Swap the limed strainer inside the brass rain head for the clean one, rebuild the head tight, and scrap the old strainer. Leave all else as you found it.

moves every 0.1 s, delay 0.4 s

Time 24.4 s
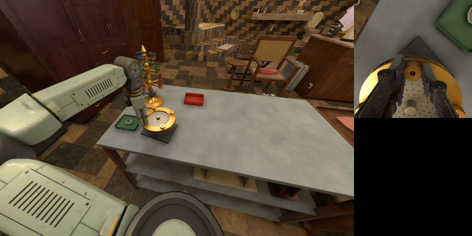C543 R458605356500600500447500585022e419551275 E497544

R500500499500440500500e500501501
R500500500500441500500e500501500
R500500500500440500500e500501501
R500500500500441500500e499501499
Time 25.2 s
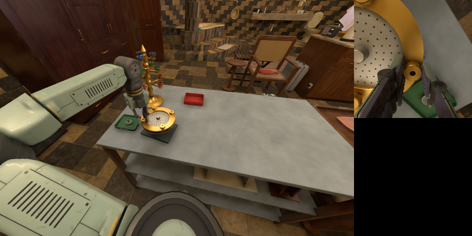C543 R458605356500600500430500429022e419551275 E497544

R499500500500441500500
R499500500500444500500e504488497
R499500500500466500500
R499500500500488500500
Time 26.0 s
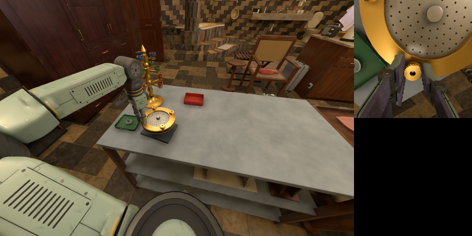C543 R458604356500600500568500427022e420547274 E497544

hold
hold
R500500501500505500500
R500500501500525500500
R500500500500547500500
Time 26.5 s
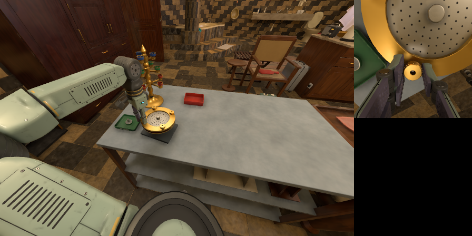C543 R458604356500600500569500427028e420547274 E497544

R500500500500556500500
R501500500500559500500
R500500500500559500500e495520506
R500500500500560500500
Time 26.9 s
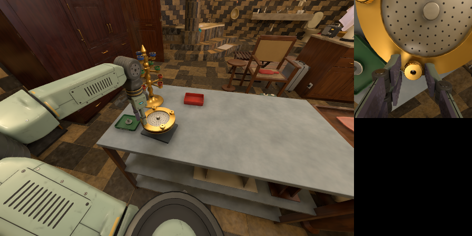C543 R458604356500600500555500417033e419548274 E497544

R500500500500559500500
R501500500500560500500e500502501
R500500500500560500500
R500500500500559500500e500498499
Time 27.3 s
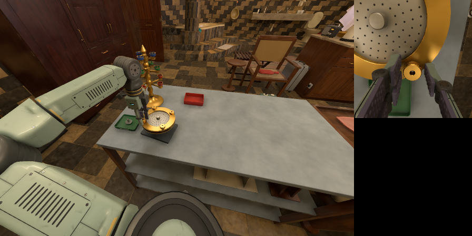C543 R458604356500600500471500404033e417557276 E497544

R500501500500559500500e500497499
R500500500500559500500
R500500500500558500500e501498500
R500500500500559500500
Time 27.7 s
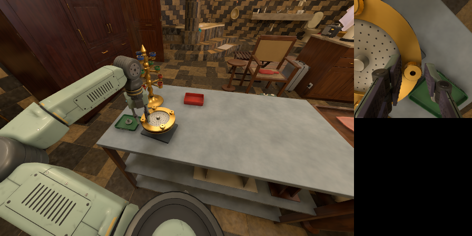C543 R458604356500600500407500463033e416560278 E497544

R500499499500559500500e500500500
R500500500500560500500e500497499
R500500500500559500500
R500500500500559500500e501498500
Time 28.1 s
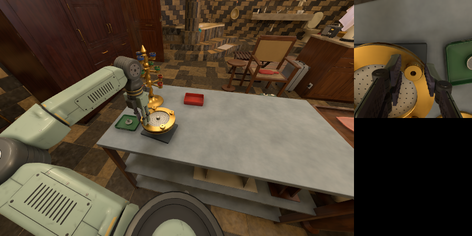C543 R458604356500600500413500549033e417560278 E497544

R500501501500560500500e500499499
R499500500500558500500e500502501
R500500500500559500500e500497498
R500500500500555500467
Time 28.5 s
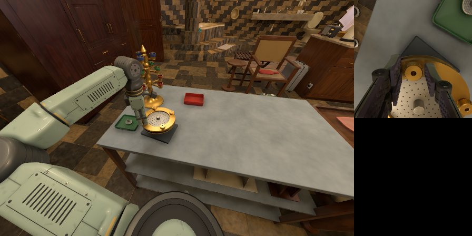C543 R458604356500600500484500599033e416561278 E497544

R500500500499534500500
R500500500
hold
hold
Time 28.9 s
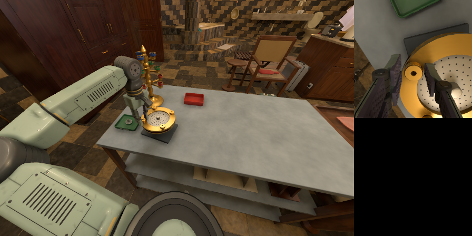C543 R458604356500600500568500574033e417559277 E497544

hold
hold
hold
R499500499500496500500
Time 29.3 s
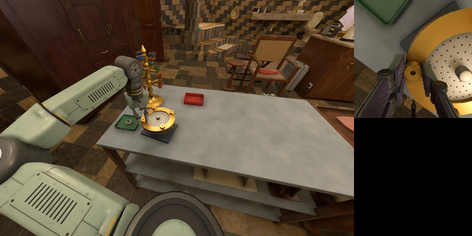C543 R458604356500600499586500550023e417561278 E497544

R499500499500475500500
R499500499500452500500
R499500499500442501500
R499500499500440501500
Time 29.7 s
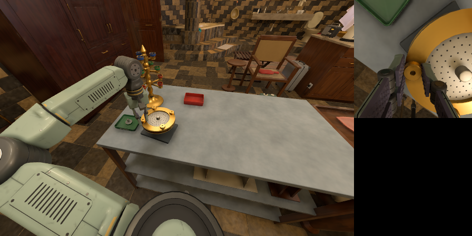C543 R458604356500600500586500550023e417561278 E497544

R499500499500439500500e505479493
R499500499500439500500e505482495
R499500499500440500500e502494498
R499500499500440500500
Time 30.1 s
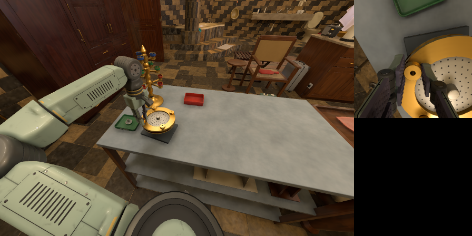C543 R458604356500600500545500589023e417556277 E497544

R500500499500440500500e500500500
R500500499499439500500e500500500
R500500499499440500500e499503501
R500500499499441500500e500500500
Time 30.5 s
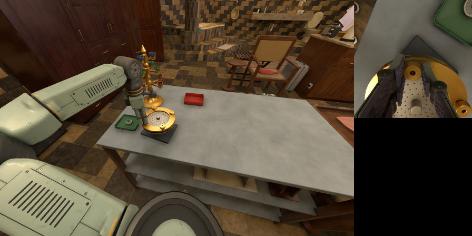C543 R458604356501600500458500591023e419551275 E497544

R500500499499442500500e499503501
R500500499500441500500
R500500499500440500500e500500500
R500500499500442500500e500502501
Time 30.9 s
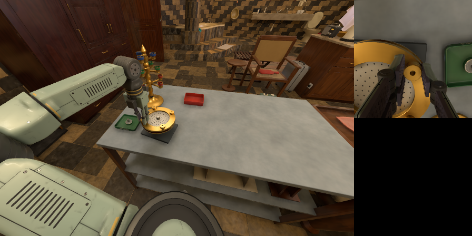C543 R458604356501600500402500522023e419550275 E497544

R500500500500440500500e499504501
R500500500500441500500e500500500
R500500500500442500500e499502501
R500500500500441500500e500500500
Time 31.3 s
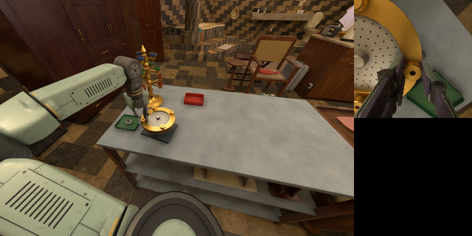C543 R458604356500600501421501438023e419550275 E497544

R500500500500440500500
R499500500500444500500
R499500500500466500500
hold
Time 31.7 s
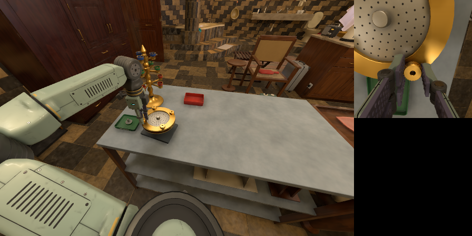C543 R458604356500600501499501400023e419550275 E497544

R499500500500498500500
hold
hold
R499500500500501500510
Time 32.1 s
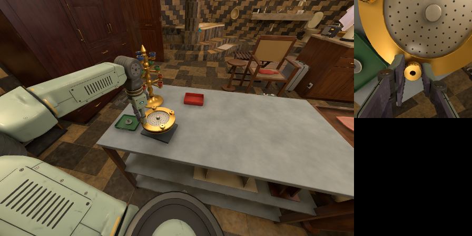C543 R458604356500600500567501426023e421545274 E497544

hold
hold
hold
R501500500500504500500
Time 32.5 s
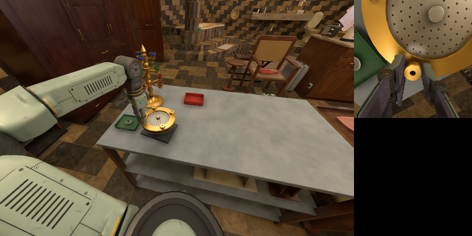C543 R458604356500600500569500427023e421545274 E497544

R501500500500525500500
R500500500500547500500
R500500500500557500500e492523505
R500500500500558500500
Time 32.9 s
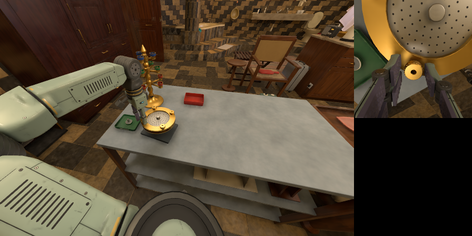C543 R458604356500600500568500427033e421545274 E497544

R500500500500559500500
R500500500500559500500
R500500500500559500500
R500500500500559500500e499507503
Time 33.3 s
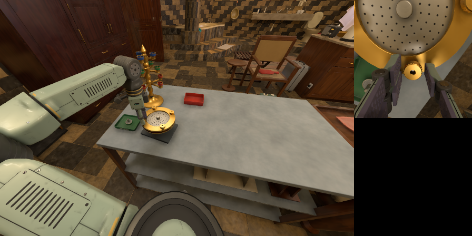C543 R458604356500600501516501401033e419551275 E497544

R500500500500559500500e501500503
R500500500500560500500
R500500500500559500500e500498499
R500501500500559500500
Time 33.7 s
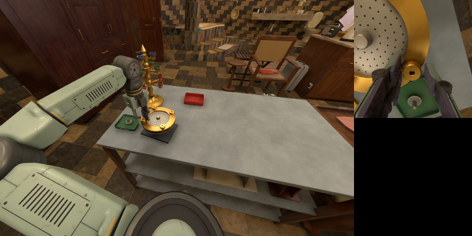C543 R458604356501600500432501426033e417559277 E497544

R500500500500559500500e500501501
R500500500500560500500e501497500
R500500500500559500500e500499500
R500500500500558500500e501496499
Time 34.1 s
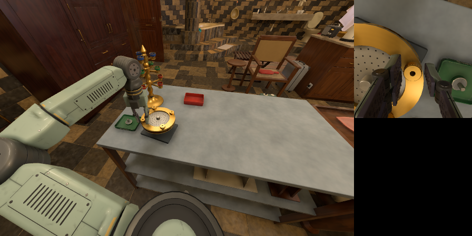C543 R458604356501600500400501507033e417560277 E497544

R500500500500558500500
R500500500500559500500e500500500
R500500500500559500500e500497499
R500500500500558500500
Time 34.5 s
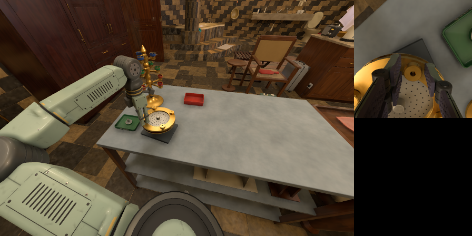C543 R458604356500600499443501582033e417560278 E497544

R500500500500559500500e500498498
R500500500500555500467
R500499499500533500500
R500500500500512500500
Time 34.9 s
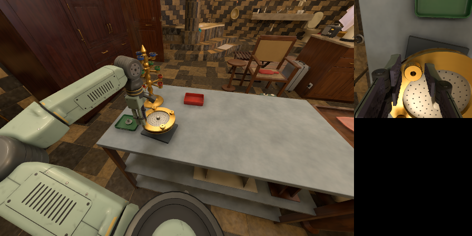C543 R458604356500600500529500596033e417559278 E497544

hold
hold
hold
hold
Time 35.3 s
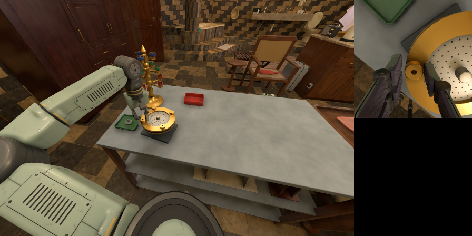C543 R458604356500600500585500552028e416560278 E497544

hold
R499500500499495500500
R499500500499474500500e502490498
R499500500500452500500
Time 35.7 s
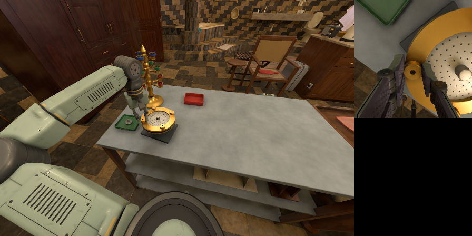C543 R458604356500600500587500550023e416560278 E497544

R499500500500442501500
R499500499500440501500
R499500499500439500500
R499500499500439500500e503488496
